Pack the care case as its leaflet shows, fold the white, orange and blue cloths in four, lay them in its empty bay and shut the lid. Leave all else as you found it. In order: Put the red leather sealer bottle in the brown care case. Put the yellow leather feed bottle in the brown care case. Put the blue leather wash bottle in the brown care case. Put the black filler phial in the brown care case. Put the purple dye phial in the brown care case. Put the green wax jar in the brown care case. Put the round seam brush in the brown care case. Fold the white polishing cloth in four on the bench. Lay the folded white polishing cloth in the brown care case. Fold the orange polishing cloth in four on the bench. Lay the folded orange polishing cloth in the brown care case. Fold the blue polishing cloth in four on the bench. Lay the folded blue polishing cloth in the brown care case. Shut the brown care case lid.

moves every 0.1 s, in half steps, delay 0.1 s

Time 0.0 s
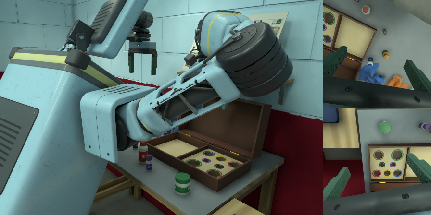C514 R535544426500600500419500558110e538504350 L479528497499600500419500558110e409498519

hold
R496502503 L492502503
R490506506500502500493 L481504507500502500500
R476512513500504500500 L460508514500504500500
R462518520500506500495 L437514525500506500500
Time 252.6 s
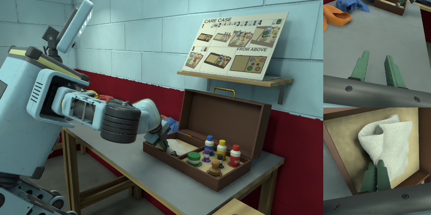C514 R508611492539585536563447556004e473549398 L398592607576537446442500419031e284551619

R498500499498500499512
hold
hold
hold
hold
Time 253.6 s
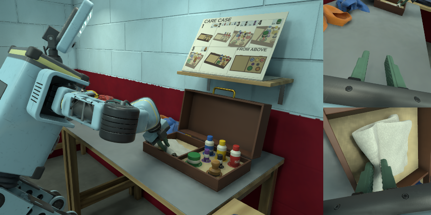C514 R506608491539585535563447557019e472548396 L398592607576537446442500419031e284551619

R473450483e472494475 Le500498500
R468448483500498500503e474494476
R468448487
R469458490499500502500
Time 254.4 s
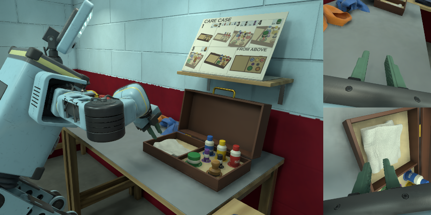C514 R497593486539585535563447557024e465544390 L398592607576537446442500419031e284551619

Re499484502
hold
R500500500e499480502
Re499480502
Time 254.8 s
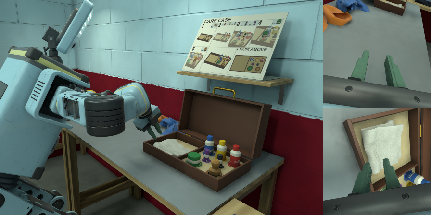C514 R497593486539585536563447557024e465540390 L398592607576537446442500419031e284551619

Re498474504
hold
Re498476504
Re497466505
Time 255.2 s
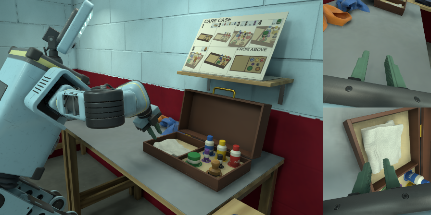C514 R497593486539585536563447557024e465536391 L398591607576537446442500419031e284551619

Re497464505
Re498468508
Re497464507
Re496456513
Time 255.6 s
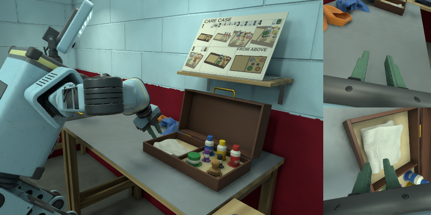C514 R497593486539585536563447557024e464528392 L398592607576537446442500419031e284550619

R499500502e497452516
Re496450518
Re494446522
Re492442525
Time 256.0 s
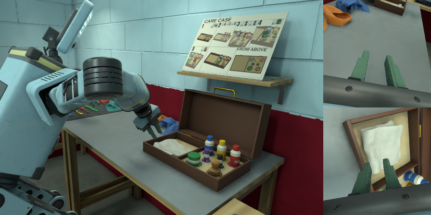C514 R497593486539585536563447557024e463517396 L398592607576537446442500419031e284551619

Re493440530
Re493440534
Re491440538
Re489444541
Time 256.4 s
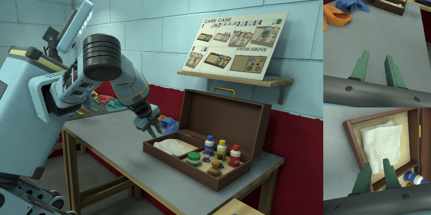C514 R497593486539585536563447557024e461504403 L398592607576537446442500419031e284550619

Re489448541
Re490450544
R500500500e492454545
Re493460543
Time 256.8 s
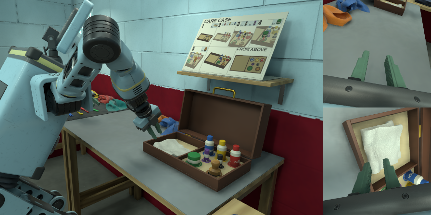C514 R497593486539585536563447557024e459493412 L398591607576537446442500419031e284550619

Re492466540
Re491472538
R500500500e492474536
Re494476537
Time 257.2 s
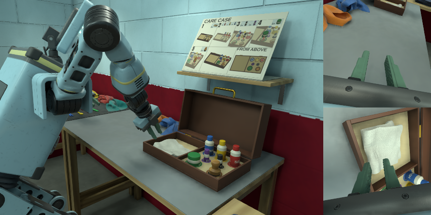C514 R497593486539585536563447557024e457487421 L398592607576537446442500419031e284551619

Re495480533
Re495484529
R500498500e493486523
R498492499
